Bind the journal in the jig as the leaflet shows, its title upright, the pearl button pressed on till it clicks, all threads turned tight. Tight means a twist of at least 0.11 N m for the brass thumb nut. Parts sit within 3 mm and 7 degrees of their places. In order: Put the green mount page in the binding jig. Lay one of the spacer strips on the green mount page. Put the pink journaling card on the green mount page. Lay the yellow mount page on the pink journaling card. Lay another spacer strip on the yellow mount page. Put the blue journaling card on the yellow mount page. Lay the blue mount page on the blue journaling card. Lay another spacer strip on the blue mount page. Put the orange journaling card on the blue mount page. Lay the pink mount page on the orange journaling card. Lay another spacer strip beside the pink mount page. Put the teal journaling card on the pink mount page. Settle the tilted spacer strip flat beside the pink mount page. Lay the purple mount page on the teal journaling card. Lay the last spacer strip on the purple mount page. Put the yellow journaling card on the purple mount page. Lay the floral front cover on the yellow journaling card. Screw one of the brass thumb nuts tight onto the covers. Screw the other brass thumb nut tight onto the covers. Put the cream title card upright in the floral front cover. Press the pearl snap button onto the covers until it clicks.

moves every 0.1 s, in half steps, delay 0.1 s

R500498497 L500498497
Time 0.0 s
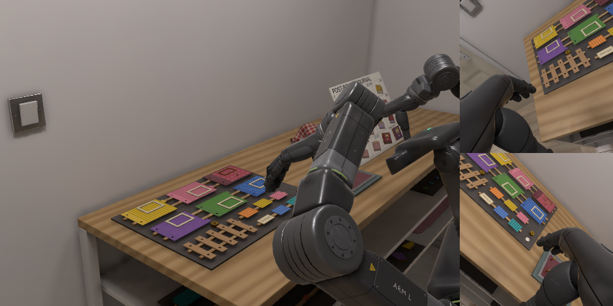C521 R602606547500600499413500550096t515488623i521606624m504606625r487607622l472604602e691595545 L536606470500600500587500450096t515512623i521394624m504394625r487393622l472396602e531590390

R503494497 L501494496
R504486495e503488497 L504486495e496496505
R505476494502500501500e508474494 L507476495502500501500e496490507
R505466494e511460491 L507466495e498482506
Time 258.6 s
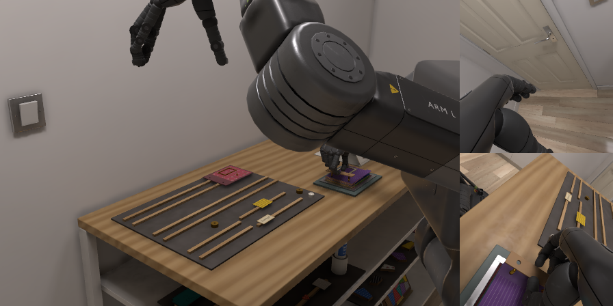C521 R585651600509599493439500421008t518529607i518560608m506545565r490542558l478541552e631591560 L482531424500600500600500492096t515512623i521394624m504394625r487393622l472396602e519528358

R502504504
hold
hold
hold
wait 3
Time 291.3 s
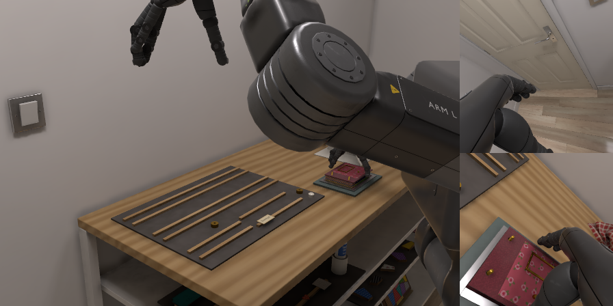C521 R595650612499600502421499562096t516481619i521608623m504613622r488613618l472608600e655604532 L482531424500600500600500492096t515512623i521394624m504394625r487393622l472396602e519528358

R497462497
R497476497
R498490499
hold
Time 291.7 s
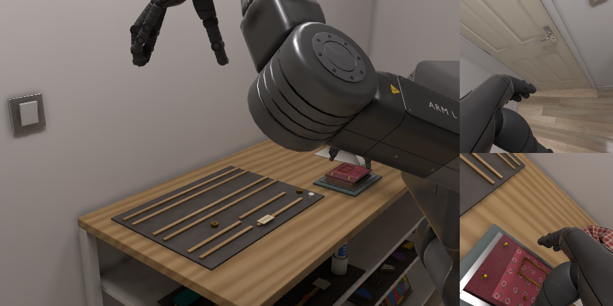C521 R595645612499600502421499562096t515481619i521608623m504613622r488614618l472608600e656603532 L482531424500600500600500492096t515512623i521394624m504394625r487393622l472396602e519528358

R498498499
Ri501506497
Rt500501500i500505497m500493501r500498501
Rt500503502i498502499m500467498r499481502l500495503
Rt500505503i495498501m501444480r500443490l502463507
Rt500506503i495496501m502444459r502434464l506437487
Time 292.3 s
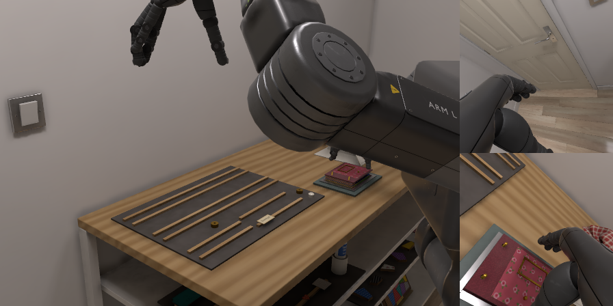C521 R595645612500600502421499562096t515483620i519609623m504589621r487599620l473603603e656603532 L482531424500600500600500492096t515512623i521394624m504394625r487393622l472396602e519528358

Rm502467461r503453449l506443458
Rm501489478r502484461l504472457
Rr501498483l500497475
Rm500499494r500500495l500500491
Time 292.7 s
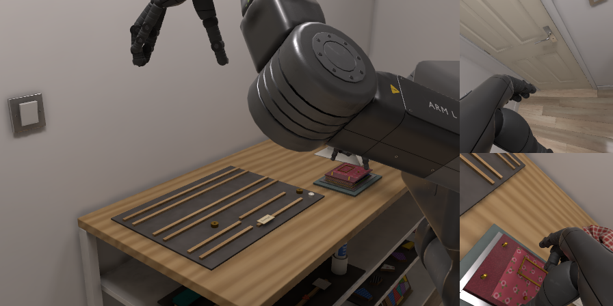C521 R595646612500600502421499562072t515488623i515606624m506544579r490540568l478539564e656603532 L482531424500600500600500492096t515512623i521394624m504394625r487393622l472396602e519528358

Rl501500496
Rr500500499l501500498
hold
R497498497t500507502i500492502
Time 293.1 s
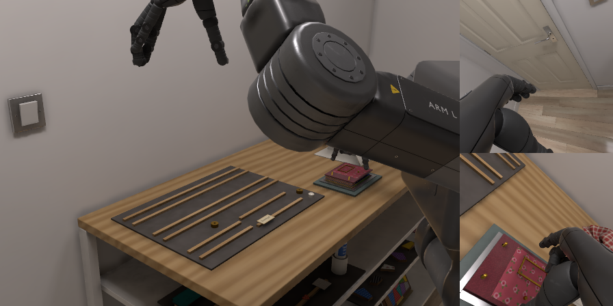C521 R595646612500600501421499562072t515488623i515606624m506543574r490540566l479539560e656603532 L482531424500600500600500492096t515512623i521394624m504394625r487393622l472396602e519528358

R487498491500496500500t500513502i500486502
R472498483500490500500t500515500i500484497
R447496472500482500500t500511496i500488493
R425498461500476500500t500509491i500489485
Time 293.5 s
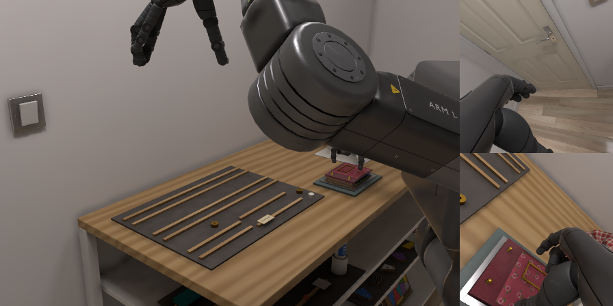C521 R590646609499600501417499556046t516504623i515587622m506543574r490540566l479539560e655603533 L482531424500600500600500492096t515512623i521394624m504394625r487393622l472396602e519528358

R409498452500472500500t500511484i501489486
R403498450498470499500t500510486i501490490
R405502451498468499500t500511491i501490497
R407508451499468502500t501511497i501495500
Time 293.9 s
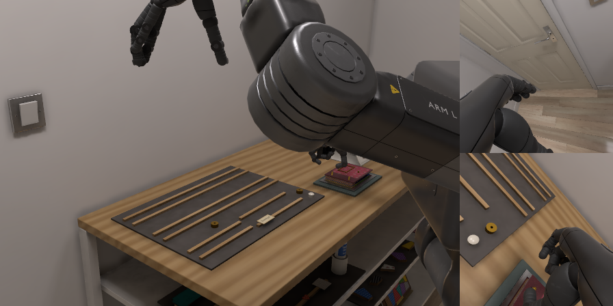C521 R570646599500600501407500537026t516517607i517573608m506543574r490540566l479539560e650604539 L482531424500600500600500492096t515512623i521394624m504394625r487393622l472396602e519528358

R413524453499472502500t501506499i501495500
R421538457500476500500t500501500
R438536467500480500500t500499500
R460524479500486500500t500501500
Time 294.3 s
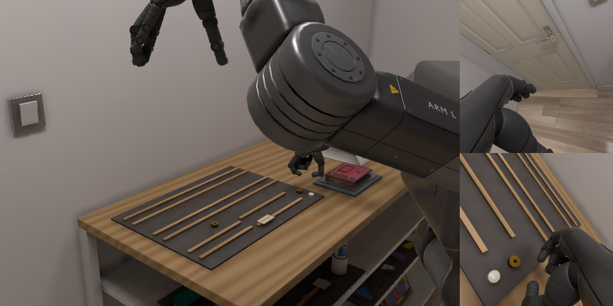C521 R554653590500600500402500519018t516523607i517568608m506543574r490540566l479539560e642606544 L482531424500600500600500492096t515512623i521394624m504394625r487393622l472396602e519528358

R482510490t500500499i500499499
R494502495t500503499i500496499m500500498r500500498l500500498
Rt500501500i499500500m501500500r500501500l500500499
Rt500503500i500498500m500500499r500500499
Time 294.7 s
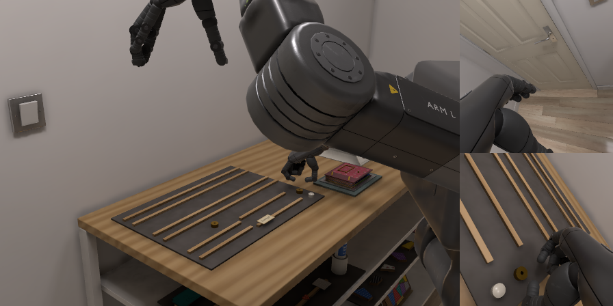C521 R552654589500600500401500517015t517525606i517567607m506543573r490540565l479539559e640607544 L482531424500600500600500492096t515512623i521394624m504394625r487393622l472396602e519528358

Rt501501500i500501500m500500501r500500501l500500501
R500504494i500501500
R501514490
R501522487499498502500
R499526489
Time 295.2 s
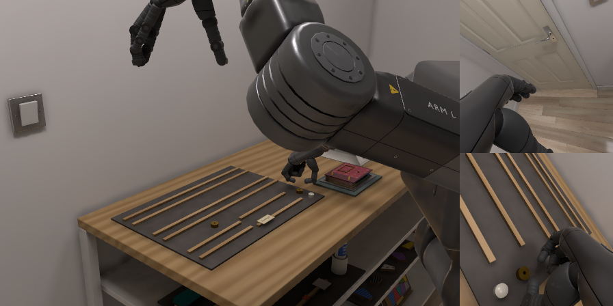C521 R552657588500600500401500517014t517526606i517567607m506543574r490540566l478539560e641608543 L482531424500600500600500492096t515512623i521394624m504394625r487393622l472396602e519528358

R500524494500500500500
R500520497
hold
hold
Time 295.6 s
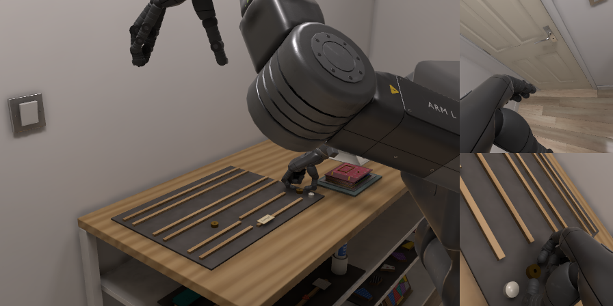C521 R552662587500600500401500516015t517526606i517567607m506543574r490540566l478539560e640609542 L482531424500600500600500492096t515512623i521394624m504394625r487393622l472396602e519528358

Rt500502500i500498500
Rt500505500i500496500
Ri500496500
Ri501495500
Rt500502500i501495500
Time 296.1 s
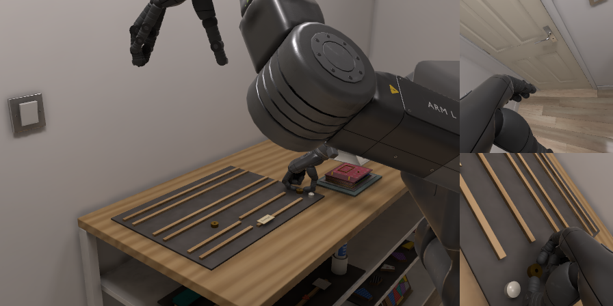C521 R552662587499600500401500516008t518530606i518564607m506543574r490540566l478539560e640609542 L482531424500600500600500492096t515512623i521394624m504394625r487393622l472396602e519528358

Ri501495500
Rt500499500i500499500
Rt500501498i500498498m500500498r500500498l501500498
Rt500502498m500500497r500500497
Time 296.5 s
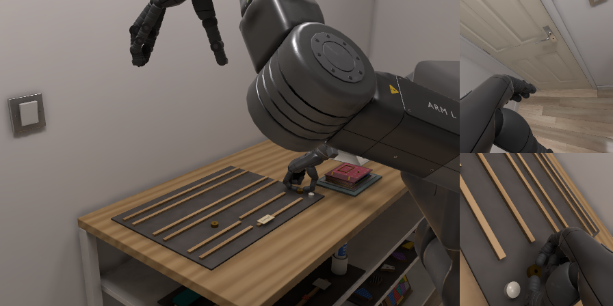C521 R552662587499600500401500516007t517530606i518561608m506543573r490540566l479539559e640609542 L482531424500600500600500492096t515512623i521394624m504394625r487393622l472396602e519528358

Rm500500497r500500497l501500497
R498492499t501504499i501496499m500500497r500500497
R498484499i501495499m500500497r500500497l500500498
R498476499m500500497r500500497l500500498
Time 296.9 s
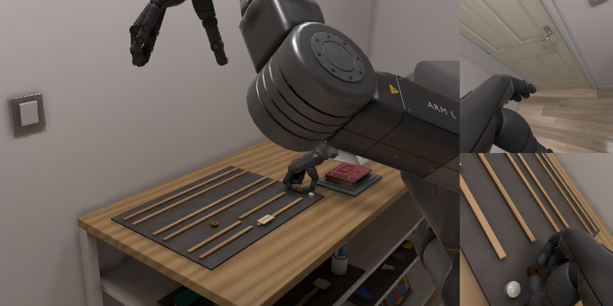C521 R552661587499600500401500516007t518531606i518562608m506543570r490540562l479539556e640609542 L482531424500600500600500492096t515512623i521394624m504394625r487393622l472396602e519528358

R500468497t500504498i500495498m500500497r500500497l500501498
R500462497
R498472499m500500497r500501497l500501498
hold
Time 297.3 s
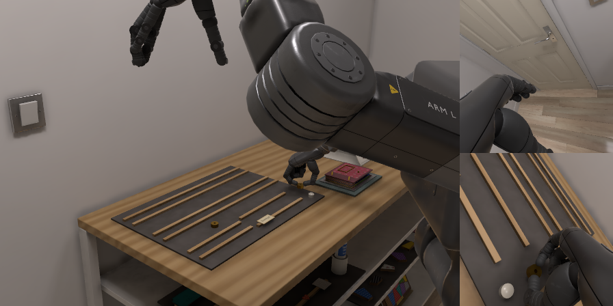C521 R552655587499600500401499516006t518531607i518561608m506543566r490540559l479540554e641607543 L482531424500600500600500492096t515512623i521394624m504394625r487393622l472396602e519528358

R501498498
Ri501495498m500501498r499501499l500501498
hold
hold
Rm500501500r500502499
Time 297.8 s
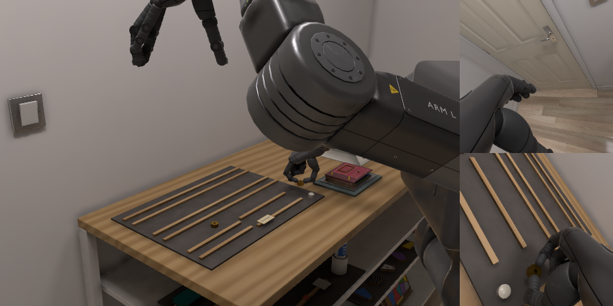C521 R552654587499600500401500516007t518531607i518561608m506544563r490542557l478541551e641607543 L482531424500600500600500492096t515512623i521394624m504394625r487393622l472396602e519528358

hold
hold
R509488505
R521476516
R539460529
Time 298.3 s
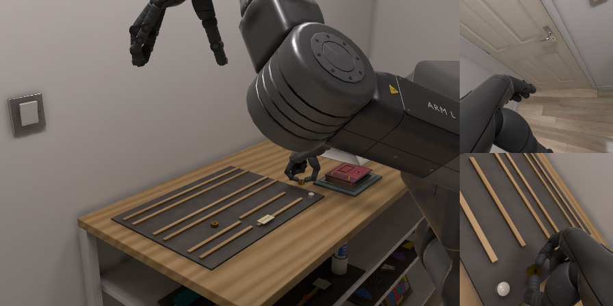C521 R555651589499600500401499516007t518531607i518561608m506545563r490543556l478542551e642606543 L482531424500600500600500492096t515512623i521394624m504394625r487393622l472396602e519528358

R554450539497498500500
R570462551
R576486559
R578506560497500500500
